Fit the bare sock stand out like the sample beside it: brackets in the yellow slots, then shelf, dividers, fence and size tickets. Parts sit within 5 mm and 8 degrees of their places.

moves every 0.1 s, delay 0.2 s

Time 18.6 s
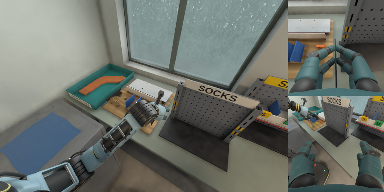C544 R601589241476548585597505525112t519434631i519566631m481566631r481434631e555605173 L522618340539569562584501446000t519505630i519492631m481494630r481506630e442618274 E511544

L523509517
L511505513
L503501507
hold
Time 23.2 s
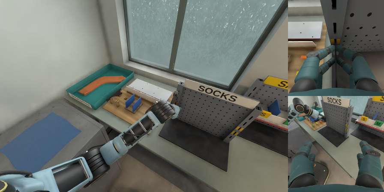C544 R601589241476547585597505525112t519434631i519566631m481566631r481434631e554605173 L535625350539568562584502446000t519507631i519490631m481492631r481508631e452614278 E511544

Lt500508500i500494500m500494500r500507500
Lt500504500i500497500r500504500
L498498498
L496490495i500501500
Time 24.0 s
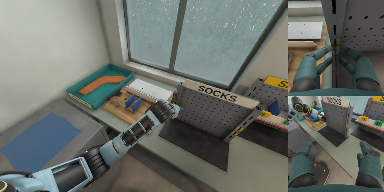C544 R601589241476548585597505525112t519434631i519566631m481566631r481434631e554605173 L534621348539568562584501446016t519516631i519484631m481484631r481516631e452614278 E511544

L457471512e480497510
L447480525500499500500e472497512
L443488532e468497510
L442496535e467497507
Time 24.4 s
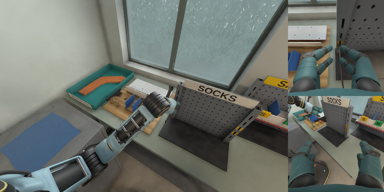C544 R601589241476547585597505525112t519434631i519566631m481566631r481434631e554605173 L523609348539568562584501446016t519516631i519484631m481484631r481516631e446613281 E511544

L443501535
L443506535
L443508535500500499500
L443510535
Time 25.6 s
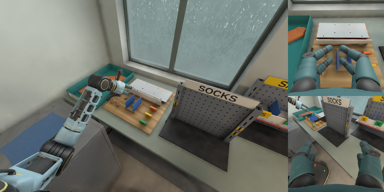C544 R601589241476548585597505525112t519434631i519566631m481566631r481434631e555605173 L465618385540568562584500446016t519516631i519484631m481484631r481516631e419607284 E511544

L459524528501499500500
L473524521
L487522513
L497514506500500500500
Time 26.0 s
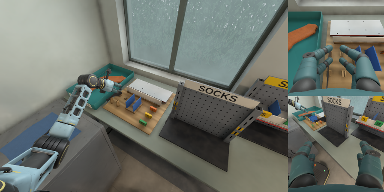C544 R601589241476548585597505525112t519434631i519566631m481566631r481434631e555605173 L449625396540567562584500446016t519516631i519484631m481484631r481516631e417604287 E511544

L500506502
hold
hold
hold
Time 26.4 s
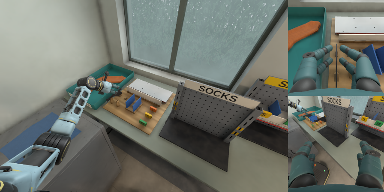C544 R601589241476548585597505525112t519434631i519566631m481566631r481434631e555605173 L447630398540567562584500446016t519516631i519484631m481484631r481516631e418603289 E511544

hold
L501500498
L502499498
hold
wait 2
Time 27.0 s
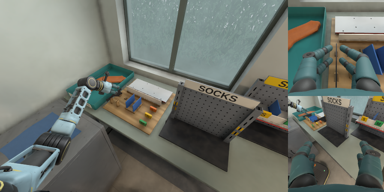C544 R601589241476548585597505525112t519434631i519566631m481566631r481434631e555605172 L447630398540567562584500446016t519516631i519484631m481484631r481516631e418603288 E511544

L500500499
L502506502500501499500
L504514505499503498500
L504521506499503497500
L503525504499503498500
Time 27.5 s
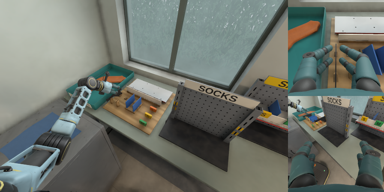C544 R601589241476548585597505525112t519434631i519566631m481566631r481434631e555605173 L448631399541567562584499446016t519516631i519484631m481484631r481516631e419603289 E511544

L501524502
L501520500
L500513499
hold
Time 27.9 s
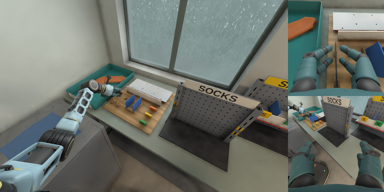C544 R601589241476548585597505525112t519434631i519566631m481566631r481434631e555605172 L449640400544567560582497443016t519516631i519484631m481484631r481516631e422602291 E511544

hold
hold
Lt500495500i500505500m500505500r500496500
hold
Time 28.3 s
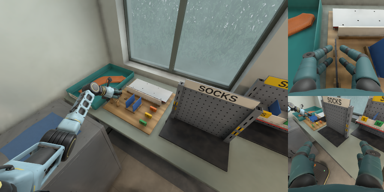C544 R601589241476548585597505525112t519434631i519566631m481566631r481434631e555605173 L449642400544567560582497443016t519516631i519484631m481484631r481516631e422602291 E511544

Lt500495500i500505500m500505500r500496500
Lt500495500i500505500m500505500r500496500
Lt500495500i500505500m500505500r500496500
Lt500495500i500505500m500505500r500496500
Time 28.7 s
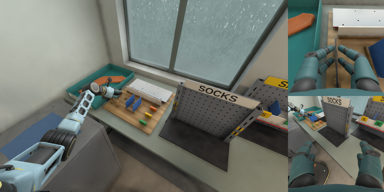C544 R601589241476548585597505525112t519434631i519566631m481566631r481434631e555605172 L449642400544567560582497443004t519510631i519490631m481490631r481512631e422602291 E511544

L500497499t500499500i500501500m500505500r500496500
L500489499t500501500m500500499r500498501
L501479498t500491495i500514493m500513493r500488494
L507467492500498500500t500482491i500526485m500525485r500476486
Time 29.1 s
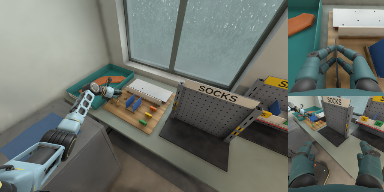C544 R601589241476548585597505525112t519434631i519566631m481566631r481434631e555605172 L449641400544567560582497443001t519509632i519491632m481492632r481509632e422602291 E511544

L515459484500495500500t500477487i500533478m500532478r500469478
L525458474500492500500i500532478
L533461467500490500500
L539465462500488500500
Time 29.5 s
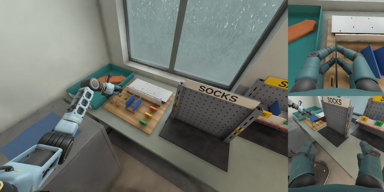C544 R601589241476548585597505525112t519434631i519566631m481566631r481434631e555605172 L453629396541567562585497447000t519506630i519493631m481494630r481507630e420605287 E511544

L542467460500487500500
L543467459500487500500e514513488
L542467459500487500500e518510493
L542467459500487500500e523507497
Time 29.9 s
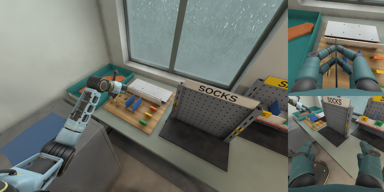C544 R601589241476548585597505525112t519434631i519566631m481566631r481434631e555605173 L467617383530567568592498461000t519506630i519493631m481494630r481507630e423611282 E511544

L542468459500487500500e529505500
L541469461500487500500e532503503
L539471463500488500500e533500506
L531476470500490500500
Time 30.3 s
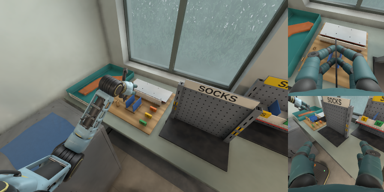C544 R601589241476548585597505525112t519434631i519566631m481566631r481434631e555605173 L481606370519567572597498475000t519506630i519493631m481494630r481507630e431613281 E511544

L523482478499493500500
L513490487499496500500
L505495494
hold
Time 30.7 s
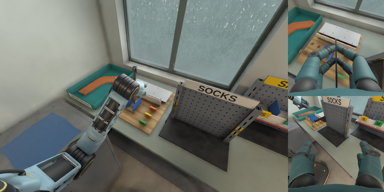C544 R601589241476548585597505525112t519434631i519566631m481566631r481434631e554605173 L490599361512567573599498485000t519506630i519493631m481494630r481507630e439612283 E511544

hold
hold
hold
hold
hold
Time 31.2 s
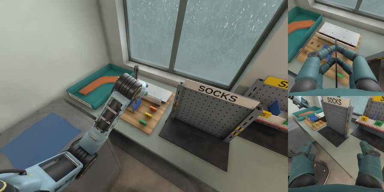C544 R601589241476548585597505525112t519434631i519566631m481566631r481434631e555605173 L490599361512567573599498486000t519506630i519493631m481494630r481507630e440612283 E511544

L498500499
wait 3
B500500499
B497497492
B490493480
B483488465
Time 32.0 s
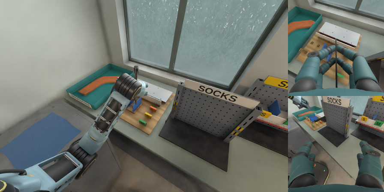C544 R601589241476548585597505525112t519434631i519566631m481566631r481434631e555605172 L490599361512567573599498486000t519506630i519493631m481494630r481507630e441612283 E511544

L502497495 B477484451
B471480439
B467478431
B465477427
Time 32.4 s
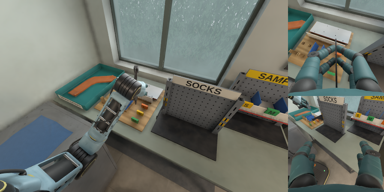C544 R601588240476548585597505525112t519434631i519566631m481566631r481434631e555605168 L490599360512567573599498485000t519506630i519493631m481494630r481507630e443612281 E511544

B464476425
B465476427
B467478431
B471481439
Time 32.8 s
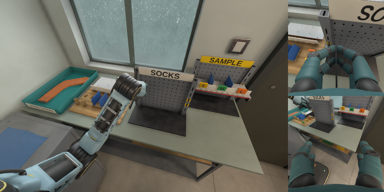C544 R601589241476548585597505525112t519434631i519566631m481566631r481434631e554605169 L490599361512567573599498486000t519506630i519493631m481494630r481507630e443612282 E511544

B476484450
L497500501500500499500 B483488463
B490492477
hold
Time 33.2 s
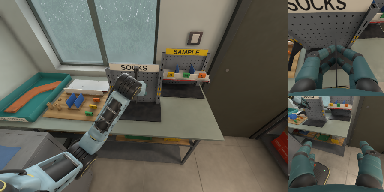C544 R601589241476547585597505525112t519434631i519566631m481566631r481434631e553605172 L490599362512567573599499486000t519506630i519493631m481494630r481507630e440612284 E511544

hold
Lt500480488r500470478
hold
hold
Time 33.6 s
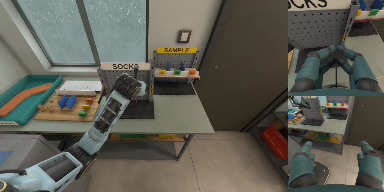C544 R601589241476548585597505525112t519434631i519566631m481566631r481434631e554605173 L490599361512567573599498486000t519506630i519493631m481494630r481507630e440612283 E511544

hold
L499499498
hold
hold
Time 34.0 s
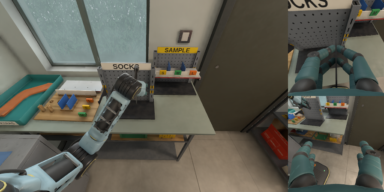C544 R601589241476547585597505525112t519434631i519566631m481566631r481434631e554605173 L490599361512567573599498486000t519506630i519493631m481494630r481507630e440612283 E511544

L505506501500499500500
L513514502500498500500
L523526504500496501500
L530534506500494502500
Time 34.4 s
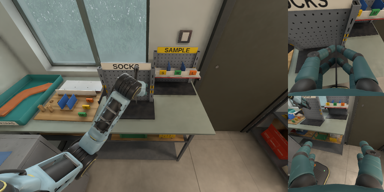C544 R601589241476548585597505525112t519434631i519566631m481566631r481434631e555605173 L491600361512567573599498486000t519506630i519493631m481494630r481507630e441612282 E511544

L534539511500494502500
L533539516500494501500
L527534524500495501500e520491507
L519527530
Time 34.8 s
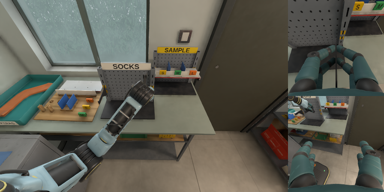C544 R601589241476548585597505525112t519434631i519566631m481566631r481434631e554605173 L501612365505568573600500493000t519506630i519493631m481494630r481507630e449612282 E511544

L510518530
L504511525
L500504515501500499500
hold
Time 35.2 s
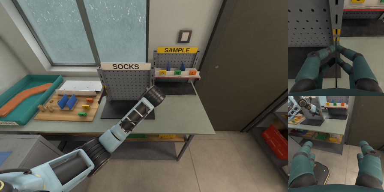C544 R601589241476548585597505525112t519434631i519566631m481566631r481434631e554605173 L507622375501568573600501497000t519506630i519493631m481494630r481507630e454608285 E511544

hold
hold
hold
L499499500
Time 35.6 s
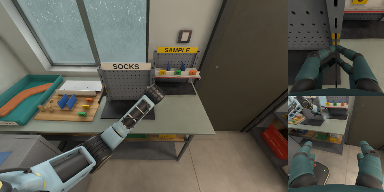C544 R601589241476548585597505525112t519434631i519566631m481566631r481434631e554605173 L508622377502567574600501497000t519506630i519493631m481494630r481507630e454608286 E511544

L499499502
L500499504
L500499505
L499499505
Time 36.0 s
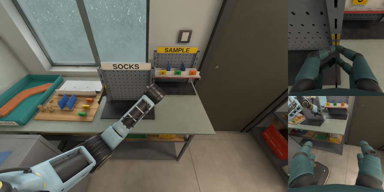C544 R601589241476548585597505525112t519434631i519566631m481566631r481434631e554605173 L508622378502567574600501497000t519506630i519493631m481494630r481507630e454607286 E511544

L499499505
L498499505
L498499505
L498499499
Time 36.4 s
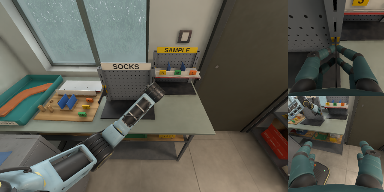C544 R601589241476548585597505525112t519434631i519566631m481566631r481434631e554605173 L508622380502568574600501497000t519506630i519493631m481494630r481507630e455606288 E511544

hold
hold
L499500499
hold
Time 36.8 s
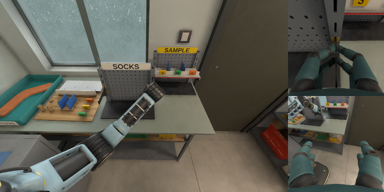C544 R601589241476548585597505525112t519434631i519566631m481566631r481434631e554605173 L508622380502567574600501497000t519506630i519493631m481494630r481507630e455606287 E511544

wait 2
L498499500500499500500
L498499500500499501500
L498499500
L498500500
